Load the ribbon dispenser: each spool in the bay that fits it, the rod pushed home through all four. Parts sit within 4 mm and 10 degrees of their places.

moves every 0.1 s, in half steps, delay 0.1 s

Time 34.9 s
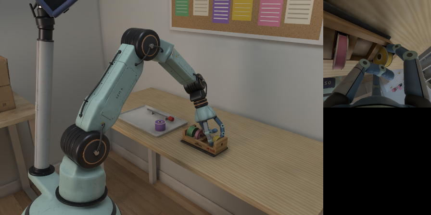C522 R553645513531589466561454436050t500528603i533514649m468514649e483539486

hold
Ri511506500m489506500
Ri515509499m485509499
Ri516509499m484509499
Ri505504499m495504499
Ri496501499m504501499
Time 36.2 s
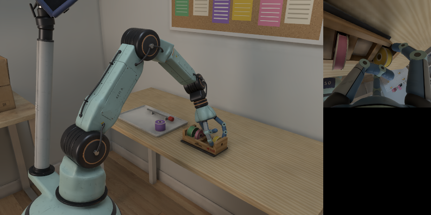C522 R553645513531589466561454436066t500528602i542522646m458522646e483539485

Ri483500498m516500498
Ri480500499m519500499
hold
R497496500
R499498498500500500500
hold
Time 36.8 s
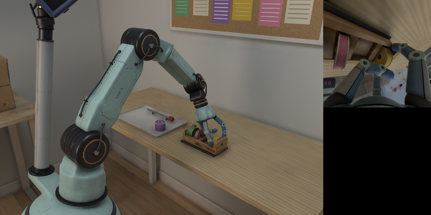C522 R553645513531589466561454436066t500528602i542523648m459523648e483538485

hold
R498488501497496500500
R493478505496490501500
R485464513490476502500
R476460524482460505500i512499501m493499500
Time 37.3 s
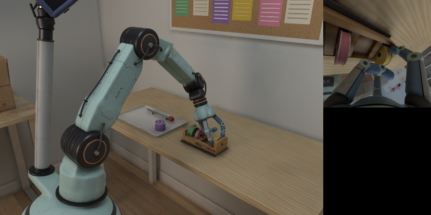C522 R552641514533588466565453440050t500528602i525523646m472523646e481536484

R462464533473444507500i515499501
R453470538465430510500i513500501
R448478541459426511500
R449486543456426511500
R449490543454428510500
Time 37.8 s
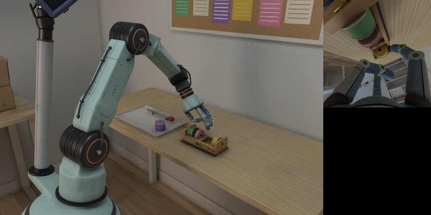C522 R543633522545582464586450494062t500528602i538522647m462522647e473533485

R449492543452430512500
R448496544448430512500
R449498543446434513500
R449498543441436514500
R451500541440438512500
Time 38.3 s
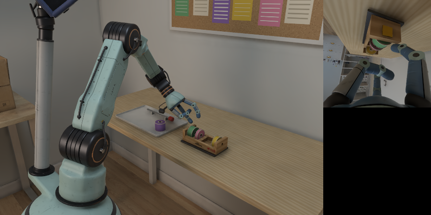C522 R528631535562569464565479573062t500528602i539522647m461522647e466535493

R449502543438440512500
R448502541436442513500
R448504541433446512500
R449504543430448512500
R452504543430452512500
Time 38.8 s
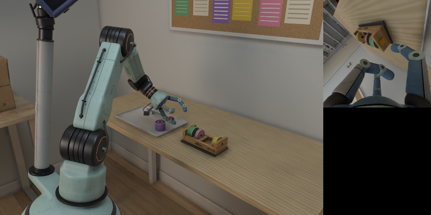C522 R515631545574557464521531593063t500528602i539522647m461522647e461540502

R451506541429454513500
R448508541426456513500
R451508541425458511500
R454510539426464510500
R460510533435470509500
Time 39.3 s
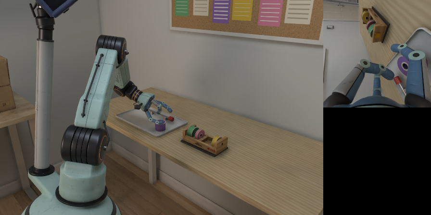C522 R501632557585539465479587545062t500528602i539522647m461522647e451551516

R470508523453478506500
R481506515469486505500
R491504508484494501500
hold
hold
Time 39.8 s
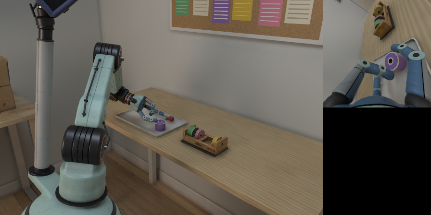C522 R495633562588531465471595511062t500528602i539522647m461522647e448556520

hold
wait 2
R502502499
hold
R500502500
hold
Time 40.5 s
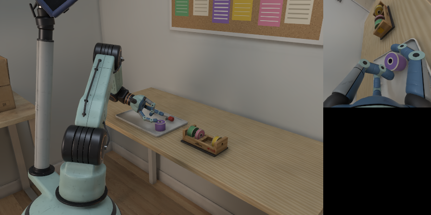C522 R495634562588531465471595512062t500528603i539522647m461522647e448556520

hold
R501510502
R501520504498500501500
R501532504
R501538504
R500532503
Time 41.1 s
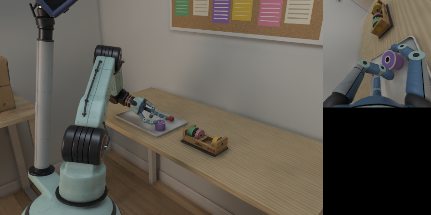C522 R495639563588531465471595511063t500528602i539522647m461522647e448560523

R500522500
R500510500
R500502500
R500500500
hold
